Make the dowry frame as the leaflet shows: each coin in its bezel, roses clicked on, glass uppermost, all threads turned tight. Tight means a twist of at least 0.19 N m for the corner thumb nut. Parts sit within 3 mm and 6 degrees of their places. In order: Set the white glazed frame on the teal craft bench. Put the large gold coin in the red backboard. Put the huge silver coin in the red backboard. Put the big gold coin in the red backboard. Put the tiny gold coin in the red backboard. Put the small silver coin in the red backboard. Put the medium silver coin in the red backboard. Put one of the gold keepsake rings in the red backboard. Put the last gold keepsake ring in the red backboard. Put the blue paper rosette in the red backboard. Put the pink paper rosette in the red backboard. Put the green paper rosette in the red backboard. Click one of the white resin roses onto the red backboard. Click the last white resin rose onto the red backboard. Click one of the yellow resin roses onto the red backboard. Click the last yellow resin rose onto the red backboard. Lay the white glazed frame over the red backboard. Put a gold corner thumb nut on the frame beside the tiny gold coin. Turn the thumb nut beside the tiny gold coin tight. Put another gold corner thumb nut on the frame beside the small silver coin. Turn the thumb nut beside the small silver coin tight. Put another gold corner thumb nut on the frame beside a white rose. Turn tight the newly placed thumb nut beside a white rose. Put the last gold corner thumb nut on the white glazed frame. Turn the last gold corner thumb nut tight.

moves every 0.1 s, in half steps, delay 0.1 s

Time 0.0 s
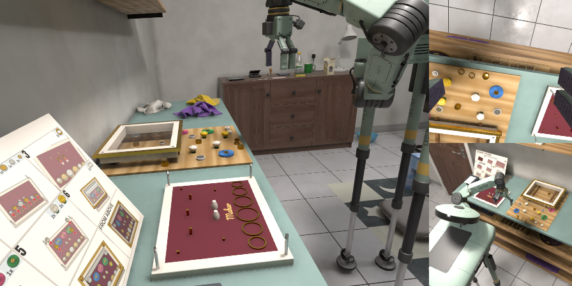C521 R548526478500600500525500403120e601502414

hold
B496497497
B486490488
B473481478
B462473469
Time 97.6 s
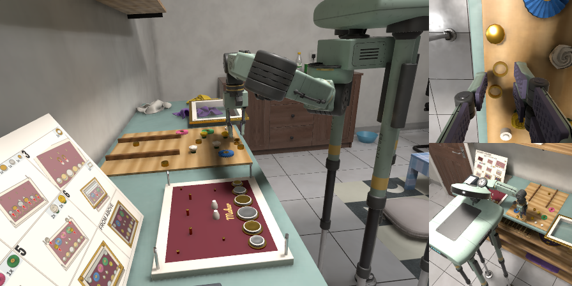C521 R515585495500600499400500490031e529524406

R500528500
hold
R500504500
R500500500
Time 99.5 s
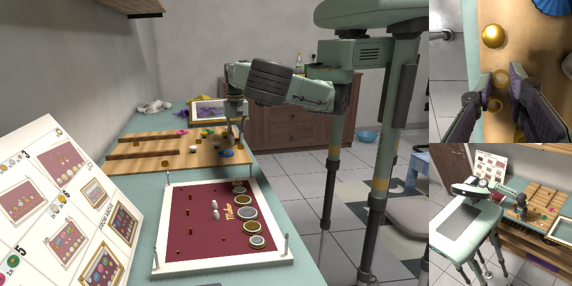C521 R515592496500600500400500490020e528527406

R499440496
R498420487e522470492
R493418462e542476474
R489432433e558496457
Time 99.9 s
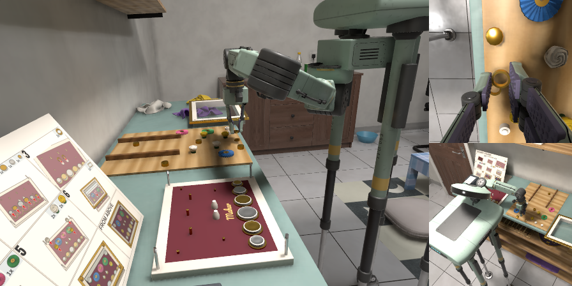C521 R515577494500600500400500490020e531522405

R484458407e571520441
R482484396e575534440
R482496388e593520443
R482500388e599506453
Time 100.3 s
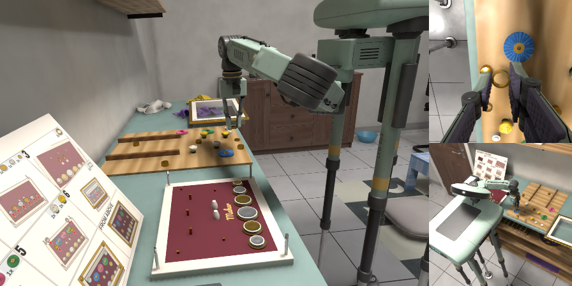C521 R511570474500600501400500490020e546526394

R483500384e595508462
R482500388e591496474
R481502390e582498480
R481500390e572494488
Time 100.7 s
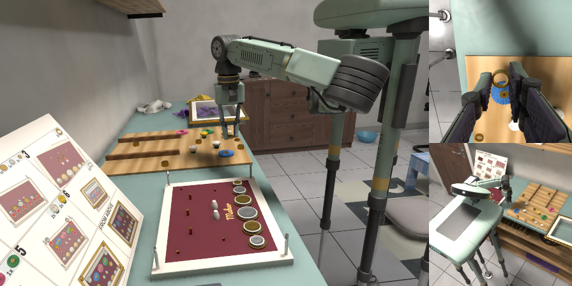C521 R507570449500600500400500490020e566527385

R480500388e567490493
R480500386e554498495
R482500386e540516492
R481502390e533498499
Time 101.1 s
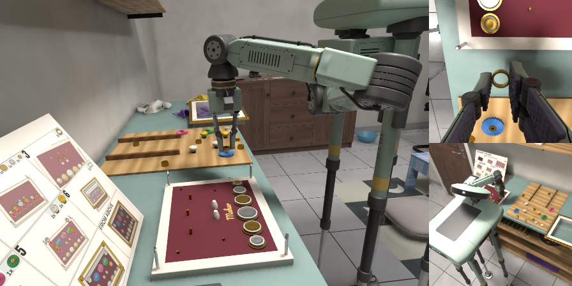C521 R503570425500600501400500490020e580527383

R482502388e530482504
R481500390e518492502
R481500390e509508498
R481504390e498510498
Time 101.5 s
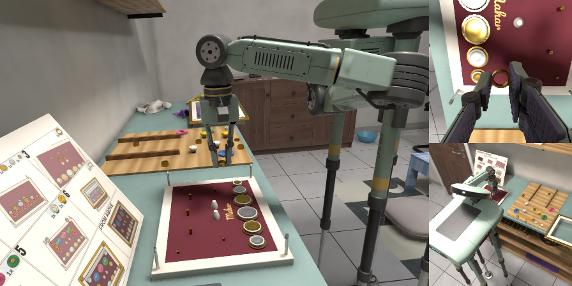C521 R499570401500600501400500490020e586526383

R482518398e493514496
R483534411e491522494
R488550440e495528493
R494554470e499530494
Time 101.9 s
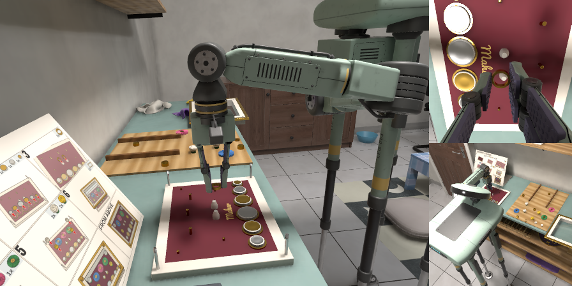C521 R496574380500600501400501490020e585530382

R496546489e505526495
R498530500e503516496
R500514502e502506498
hold
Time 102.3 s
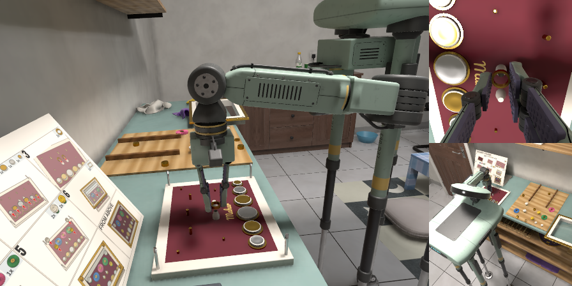C521 R496583378500600500400500490020e585534381

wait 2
R498502500
R498506500
R498510500
R500512500
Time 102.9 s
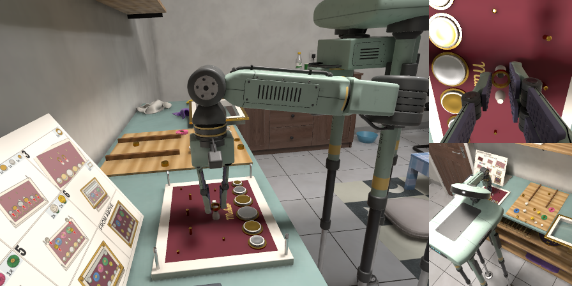C521 R495584378500600500400500490020e585535381

R500512500
R500512500
R500510500
R500510500
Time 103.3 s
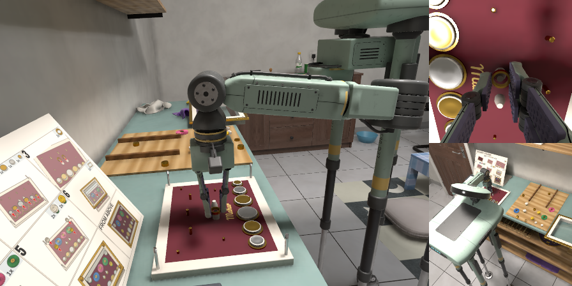C521 R495586378500600500400500490020e585537381

R500510500
R500510500
R500510500
R500510500
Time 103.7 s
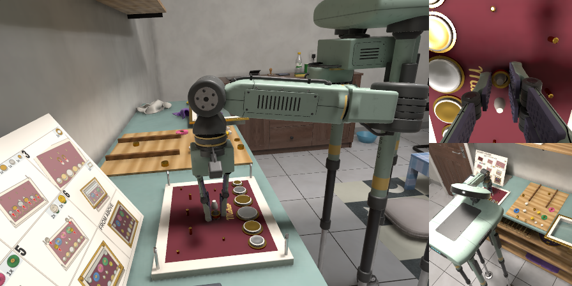C521 R495588378500600500400500490020e585538381

R500508500
hold
hold
R500502500500500500510
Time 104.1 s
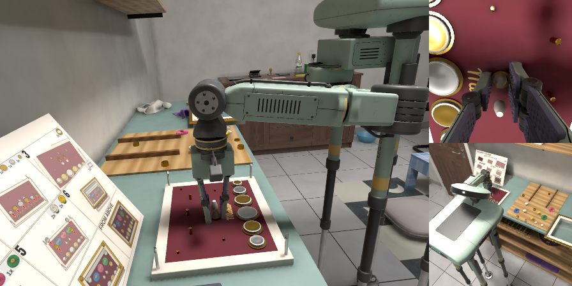C521 R495590378500600500400500490020e585539380

hold
hold
hold
R500494500
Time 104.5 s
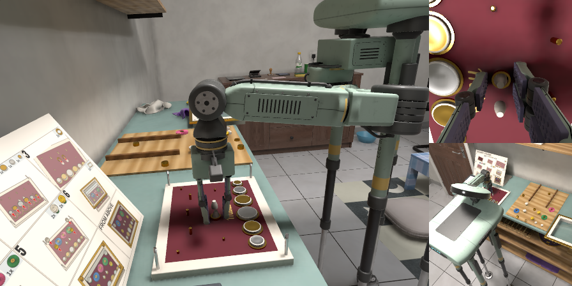C521 R495590378500600500400500490031e585539380

R500482500
R500460502e499476504
R500436508e498458508
R505424524
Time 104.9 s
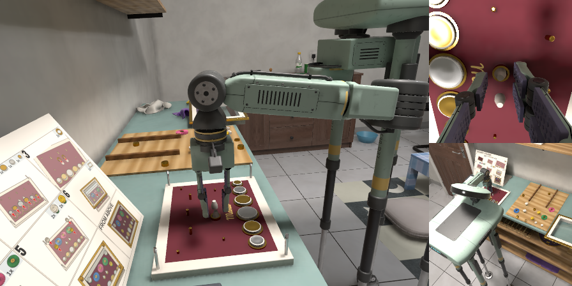C521 R495586378500600500400500490031e585536381

R508426551
R513446576
R515472595e507476506
R517492606e505480505
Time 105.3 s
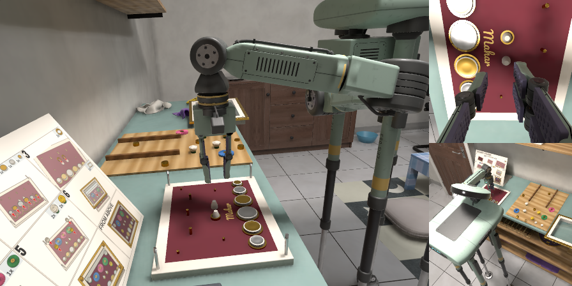C521 R498570391500600499400500490031e585529383

R517498608e499486504
R517500608e491488504
R517502608e485486505
R517502608e478484506
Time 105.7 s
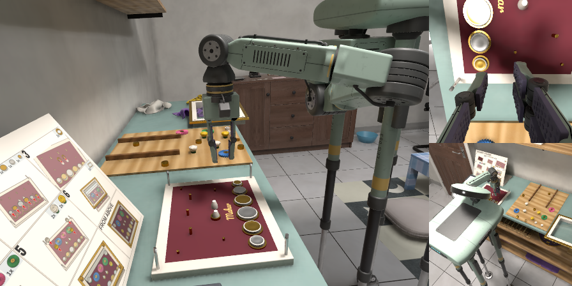C521 R501570414500600499400500490031e586525384

R517502609e472482507
R517500608e467478510
R517500608e461476512
R517500608e452478515
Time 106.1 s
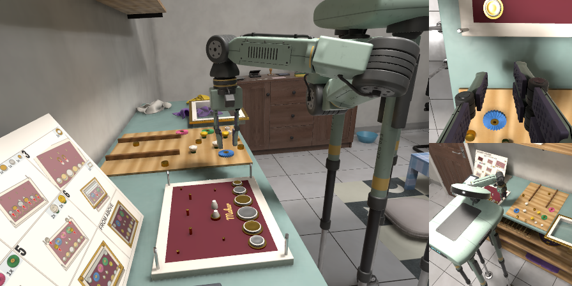C521 R505570437500600499400500490031e580520386

R517500609e433500511
R517502608e424504513
R515502607e419502518
R517500608e410502529
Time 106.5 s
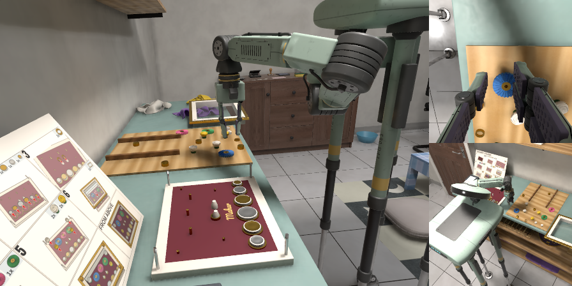C521 R509570460500600499400500490031e566517389

R517500608e403506537
R517500608502502500500e399506547
R517500609e405492558
R517506606e403502566
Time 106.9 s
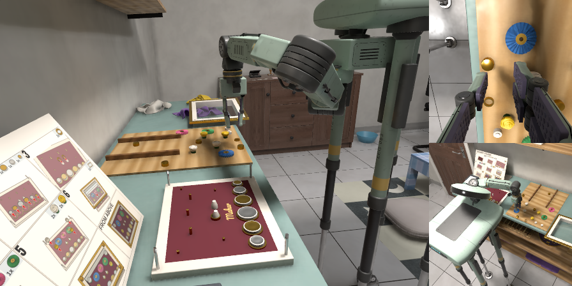C521 R513570484500600499400500491031e545517397

R515514597e409512567
R512528580e421528559
R510540553e441538541
R505542527e468530518
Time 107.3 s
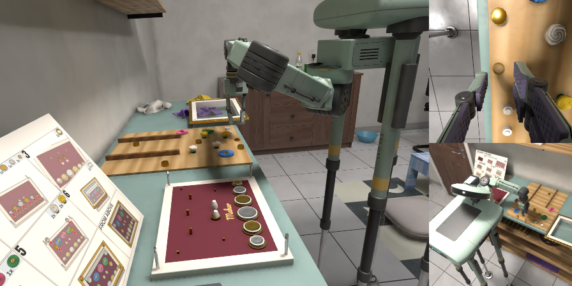C521 R516574503500600499400500491031e526519412

R500534508
R500522502
hold
hold
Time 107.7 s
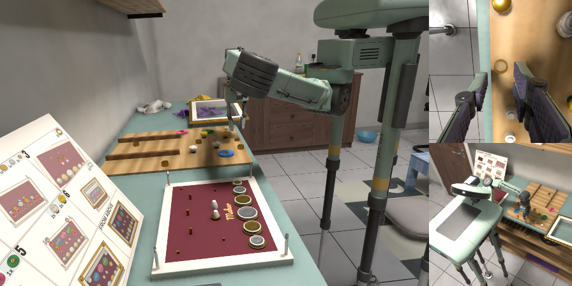C521 R516580505500600500400500491031e521523415

hold
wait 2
R498500500
hold
hold
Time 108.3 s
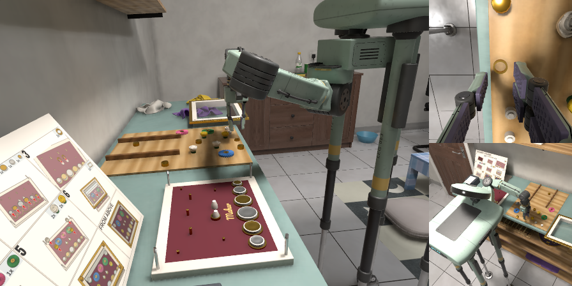C521 R516580505500600500400500491031e521524415

hold
R500516500
R500530500
R500540500
R500544500
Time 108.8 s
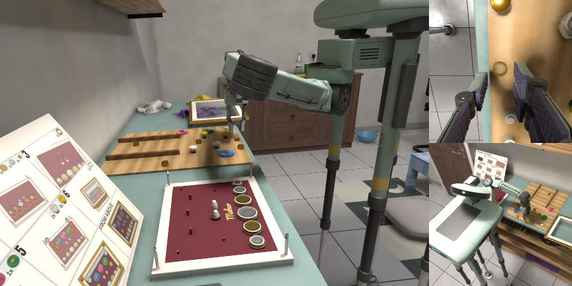C521 R516583505500600500400500491031e521525415

R502538500
R502526500e498506498
hold
hold
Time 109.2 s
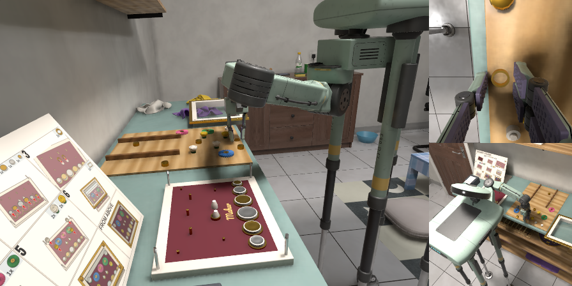C521 R516591505500600500400500491031e519528415

R500500500
R500500500500500498483
hold
hold
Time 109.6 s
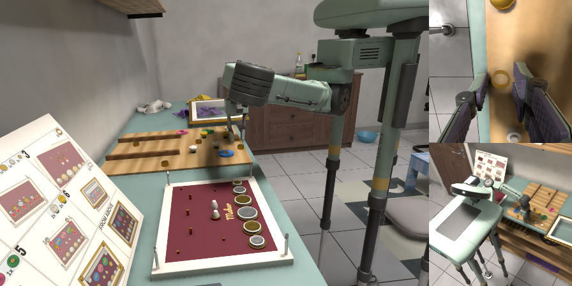C521 R516592505500600500400500491027e520528415

hold
hold
hold
R500500500500500500492
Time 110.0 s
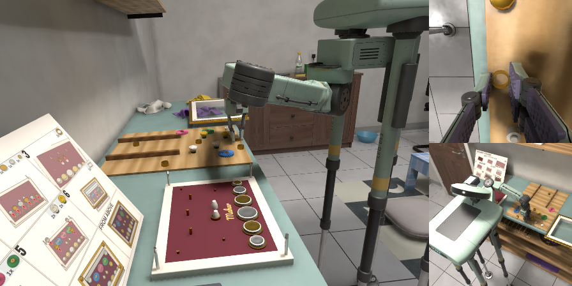C521 R516592505501600500400501491020e520529415

hold
hold
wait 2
R500486500
R498468498
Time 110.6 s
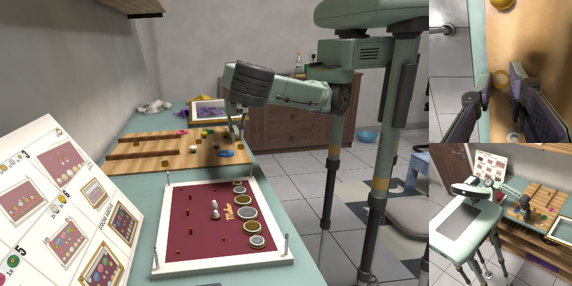C521 R516591505501600500400501491020e520529415

R497440495
R498420487e520468490
R493418462e539472469
R489432434
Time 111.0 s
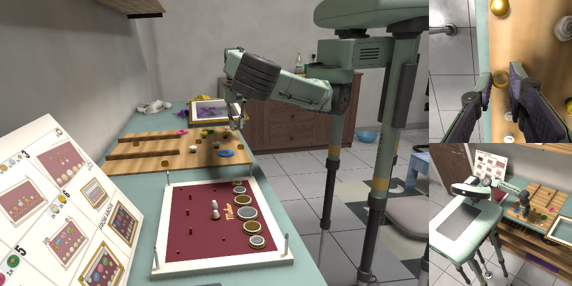C521 R516577503500600500400500491020e522524413

R484458409
R480484396
R480496388e590520428
R480502388e603502435
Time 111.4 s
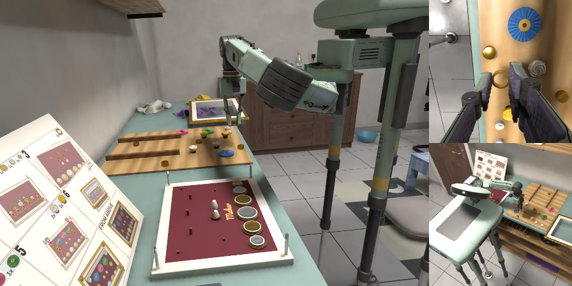C521 R512570483501600501400501491020e535527400

R480502386e609490447
R480502390e600492459
R480500388e596490468
R479500390e586492477
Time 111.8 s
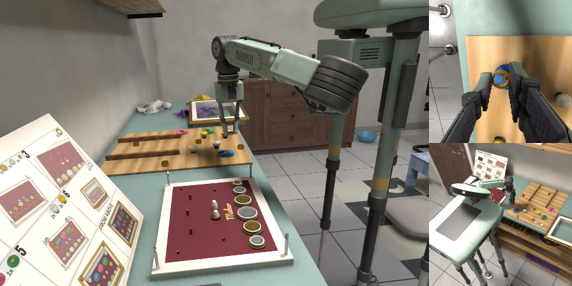C521 R508570458501600501400501491020e558527388

R479500390e571504482
R479500390e564500488
R479502390498498502500e558488495
R479500390e546498495
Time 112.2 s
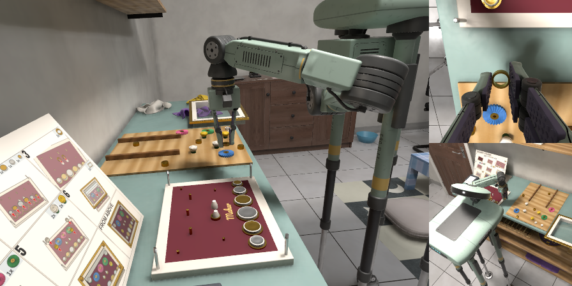C521 R503570434501600501400501491020e574527384

R478500387e532510494
R479502390e522516494
R479502390e518498500
R479504390e518484504
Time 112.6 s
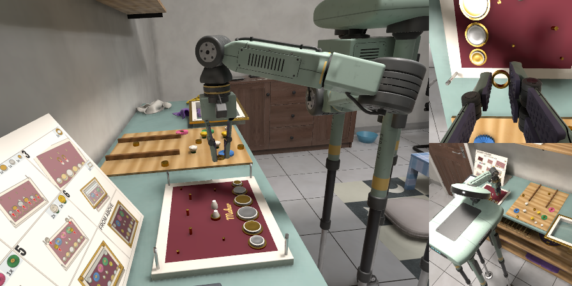C521 R499570410500600501400501490020e582528383

R480518396e506494501
R482534409e499516496
R488550440e497528493
R492556470e497528493
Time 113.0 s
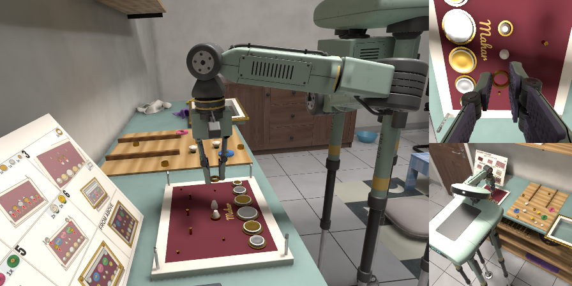C521 R495575389500600501400501490020e584528383

R496546491
R498530500
hold
R500504500
